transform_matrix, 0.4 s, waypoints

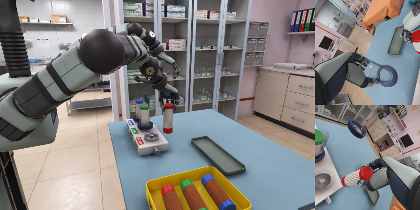R 554 -112 193, 2 0 -100, 96 28 1, 32, tips 13 19 104, 19 63 105, 3 63 105, -11 57 102. L 633 46 291, 0 1 -100, -85 53 0, 48, tips 13 -10 104, 18 -70 105, 4 -70 105, -11 -64 102. Base. Camera 239 -758 438, 37 88 -31, 92 -39 -1
right matrix: -0.284 0.959 0.015 0.554 0.959 0.284 -0.003 -0.112 -0.008 0.013 -1.000 0.193; gripper: 0.032; thumb: 0.013 0.019 0.104; index: 0.019 0.063 0.105; middle: 0.003 0.063 0.105; ring: -0.011 0.057 0.102
left matrix: -0.526 -0.851 0.001 0.633 -0.850 0.526 0.009 0.046 -0.009 0.004 -1.000 0.291; gripper: 0.048; thumb: 0.013 -0.010 0.104; index: 0.018 -0.070 0.105; middle: 0.004 -0.070 0.105; ring: -0.011 -0.064 0.102
base: 0.000 0.000 0.000

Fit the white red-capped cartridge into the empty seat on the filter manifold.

right matrix: -0.343 0.939 0.007 0.499 0.939 0.343 0.001 -0.067 -0.001 0.007 -1.000 0.184; gripper: 0.017; thumb: 0.015 0.045 0.095; index: 0.017 0.045 0.100; middle: 0.003 0.052 0.102
left matrix: -0.526 -0.850 0.002 0.633 -0.850 0.526 0.010 0.046 -0.009 0.004 -1.000 0.292; gripper: 0.033; thumb: 0.015 -0.039 0.097; index: 0.018 -0.052 0.102; middle: 0.005 -0.059 0.103; ring: -0.010 -0.064 0.102
